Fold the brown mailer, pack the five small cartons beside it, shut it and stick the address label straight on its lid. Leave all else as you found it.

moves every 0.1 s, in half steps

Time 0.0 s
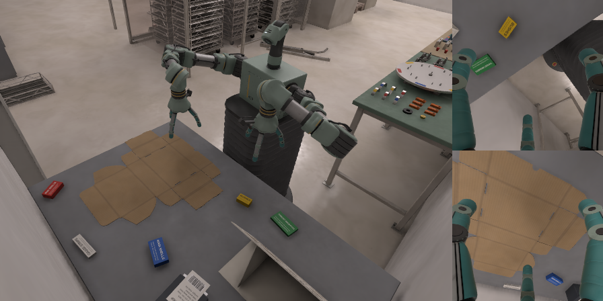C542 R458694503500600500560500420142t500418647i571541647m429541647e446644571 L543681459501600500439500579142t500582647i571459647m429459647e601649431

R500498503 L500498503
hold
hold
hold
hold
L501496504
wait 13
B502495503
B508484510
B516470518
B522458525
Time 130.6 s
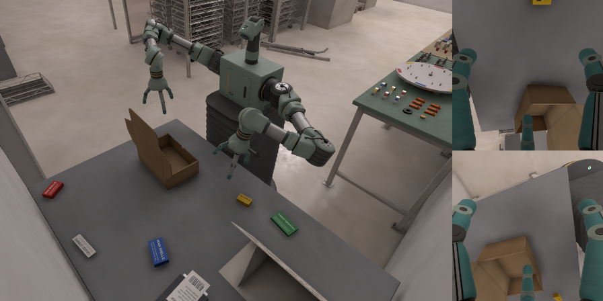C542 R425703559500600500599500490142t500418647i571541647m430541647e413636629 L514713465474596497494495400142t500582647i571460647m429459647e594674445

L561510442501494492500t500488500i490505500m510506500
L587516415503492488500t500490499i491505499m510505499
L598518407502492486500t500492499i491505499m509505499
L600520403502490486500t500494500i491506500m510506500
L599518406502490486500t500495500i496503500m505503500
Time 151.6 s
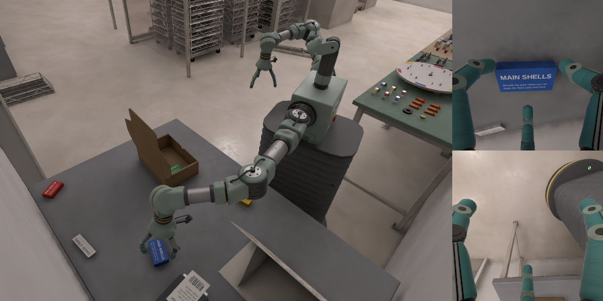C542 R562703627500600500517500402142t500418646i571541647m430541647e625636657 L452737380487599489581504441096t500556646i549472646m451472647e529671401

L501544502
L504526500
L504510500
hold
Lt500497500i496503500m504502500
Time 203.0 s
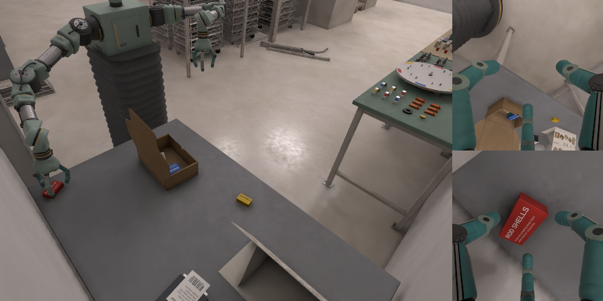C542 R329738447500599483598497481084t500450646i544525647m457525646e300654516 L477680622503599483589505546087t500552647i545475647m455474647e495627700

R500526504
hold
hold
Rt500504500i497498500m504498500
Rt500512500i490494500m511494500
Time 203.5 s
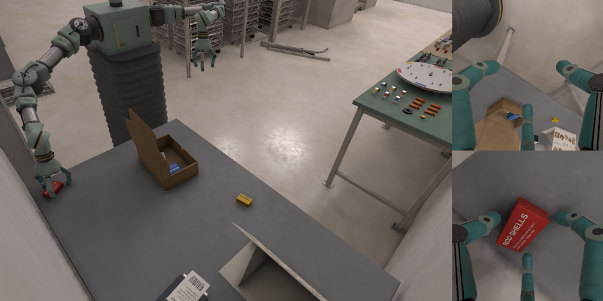C542 R329742447500599483598497481083t500451646i543525647m457525646e301656516 L477680622503599483589505545087t500552647i545475647m455474647e495627700

Rt500512500i490494500
Rt500512500i490494500m510494500
R500496502t500501500i489494500m510494500
Rt500501499i498499499m502499499
Rt500507498i495496498m505496498
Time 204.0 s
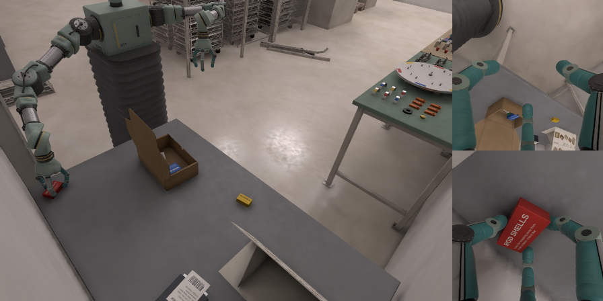C542 R329742447500598483598497481057t500460647i530518647m470518647e301656516 L477680622503599483589505546087t500552647i545475647m455474647e495627700

Rt500513497i493494497m507494497
Rt500513497i492493497m509493497
Rt500514497i490491497m510491497
Ri492491497m509490497
Rt500513497m506491498
Rm505490498
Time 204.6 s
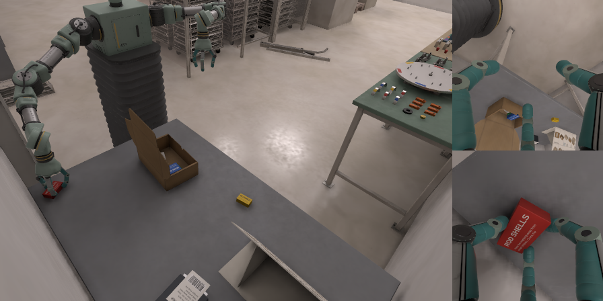C542 R329742447500598483598497481052t500463646i527518646m474517645e301656516 L477680622503599483589505545087t500552647i545475647m455474647e495627700

hold
Ri495490497
R500488502 Lt500495500i496502500m504502500
R500472502
R504446508i496490498m504490498 Lt500495500i496502500m504502500
R510416520500498500500 Lt500495500i496502500m504502500
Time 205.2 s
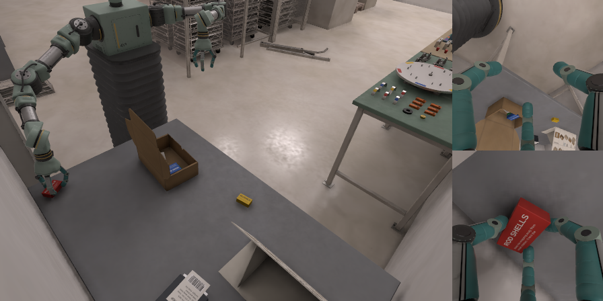C542 R329739447500598483598497481052t500462647i527517645m474517646e300654516 L477680622503599483589505546079t500547647i541476647m458476647e495627700

R524400540500492500500 Lt500498500i498501500m502501500
R542400564500486500500m503489497 Lt500494499i492504499m507504499
R556412584500480500500 Lt500498500i498501500m502501500
R564422596500478500500 Lt500494499i493504499m507504499
R566428600500476500500i497490498m503490498 Lt500502500i502499500m499499500
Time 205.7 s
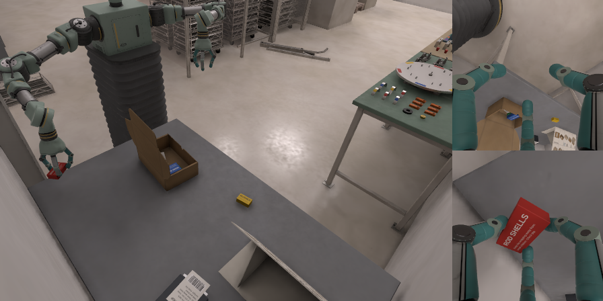C542 R337721459501598482599497490052t500461647i527516646m473516645e289644519 L477680622503599483589505546067t500541646i535479646m464479646e495627700

R566428600500476500500
R566430602500476500500
R566428600502478500500
R566430600502478500500
R566428600502478500500
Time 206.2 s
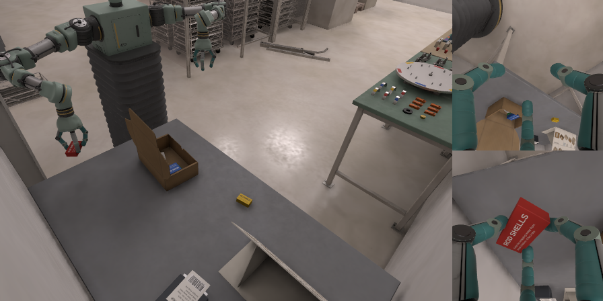C542 R351707479504598483600497506052t500461647i527516646m473516646e286640520 L477680622503599483589505546071t500544646i537478646m462478646e495627700

R568430600500476500500e522482486
R568430600500476500500e532482482
R566430600500476500500e538486480
R566430600502476500500e548490476
R566430600502476500500e558486472
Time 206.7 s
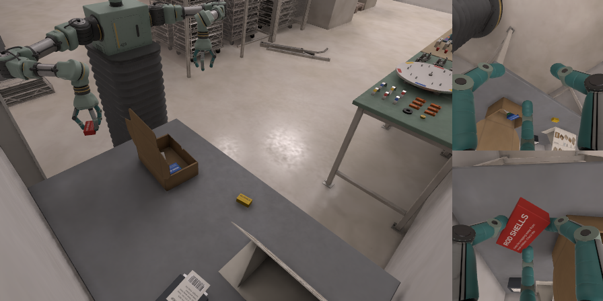C542 R365693499507598483597497523052t500461647i527516646m473516646e291637517 L477680622503599483589505546071t500544646i537478646m462478646e495627700

R566430600502476500500e568486472
R566430600500476500500e578482468
R566428600500478500500
R566432600500478500500
R564430600500478502500
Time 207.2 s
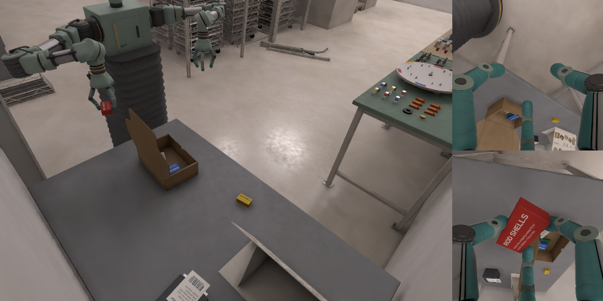C542 R379680519509598485592497539052t500461647i527516646m473516646e306633511 L477680622503599483589505546071t500544646i537478646m462478646e495628700

R554438582500480500500
R532460554
hold
hold
hold
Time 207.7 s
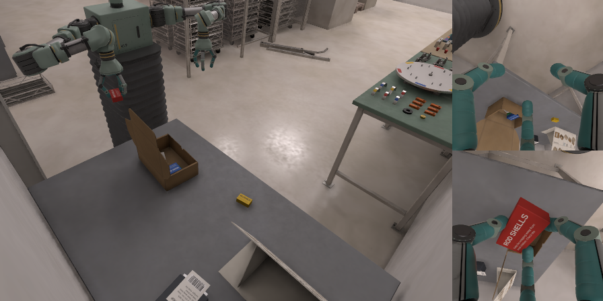C542 R386672530510598486589497546052t500461647i527516646m473516646e318629509 L477680623503599483589505545071t500544646i537478646m462478646e495628700

hold
hold
R500498502
L500500504
R498500502
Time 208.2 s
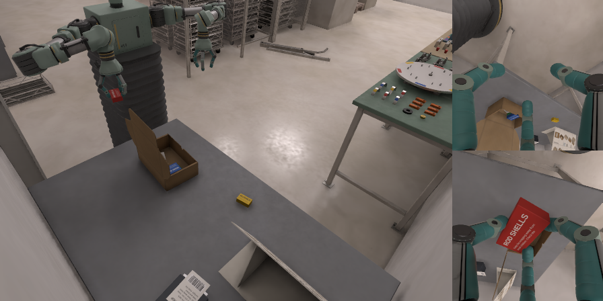C542 R386672530511598486589497546052t500461647i527516646m473516646e317629509 L477680622503599483589505546071t500544646i537478646m462478646e495628700

hold
hold
hold
B500501500
B498507499
R500496502 B495519497
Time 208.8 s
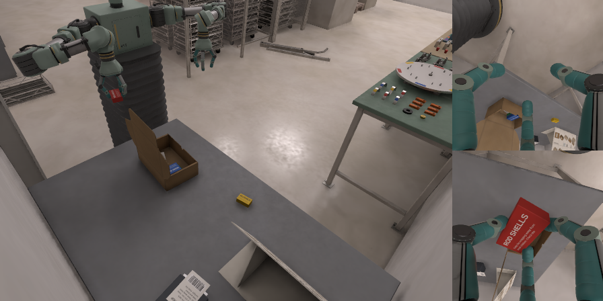C542 R386673530511598486589497546052t500461647i527516646m473516646e318629510 L478680623503599483589505545071t500544646i537478646m462478646e495628701

B491533495
B488546493
Rt500515496i498491499 B485555492
B484560491
B484560491
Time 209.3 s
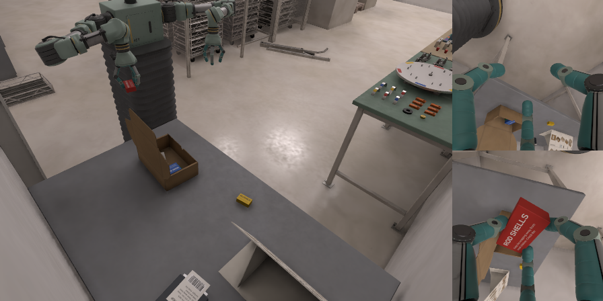C542 R397672554510598485590497544052t500461647i528516646m473516646e327629531 L491680645502598483590506543071t500544646i537478646m462478646e508628719

B485556491
B487549492
B490538494
B493525496
B497512498
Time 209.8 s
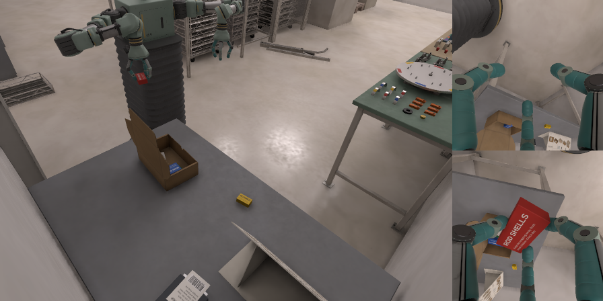C542 R406672571510598485591498542052t500461647i528516646m473516646e335629553 L502680660502598483591506541071t500544646i537478646m462478646e522628734

B501505497
B504506492
B506511486
B509516480
B513521474
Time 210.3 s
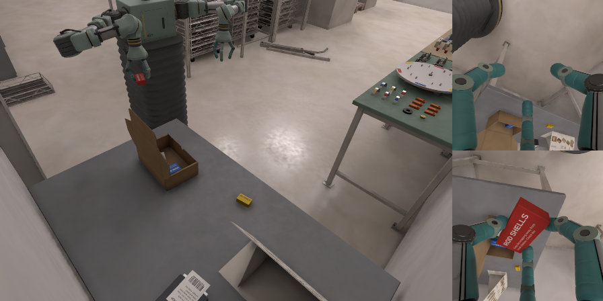C542 R405673571510598485593497538052t500461647i528516646m473516646e336629556 L505680654502599483593505537071t500544646i537478646m462478646e529628731

B516527468
B518532462
B521535457
B524539451
B527542446
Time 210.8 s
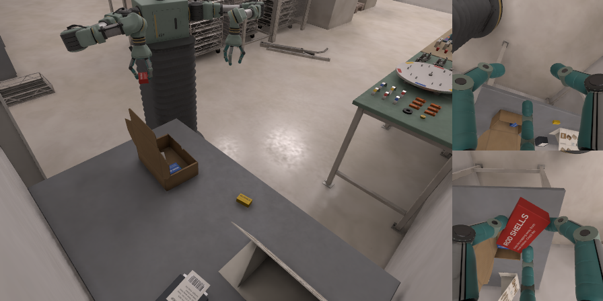C542 R408672573507598484597497526052t500461647i528516646m473516646e337629568 L518680643499599483597505525071t500544646i537478646m462478646e552628714

B529546442
B532550438
B534554434
B536556430
B537558427
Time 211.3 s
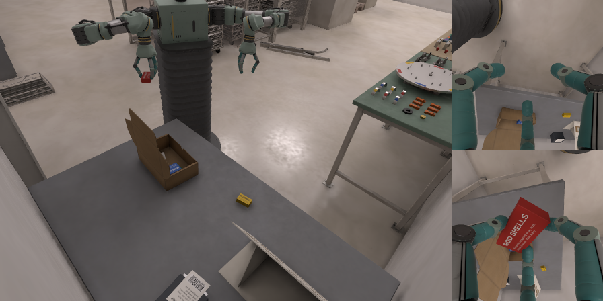C542 R412672575504598483600497503052t500461647i528516646m473516646e342629585 L535680618495599484600505502071t500544646i537478646m462478646e584628680

B539560424
B541562421
B542564419
B543565418
B543566417
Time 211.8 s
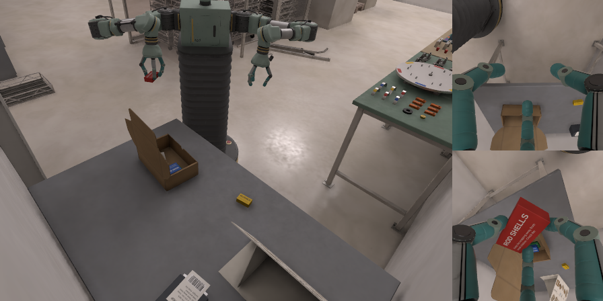C542 R418672575499598482597497475052t500461647i528516646m473516646e353629605 L548680583491599486597505475071t500544646i537478646m462478646e612628629

B543566416
B543567416
B544566416
B544566417
B543565418
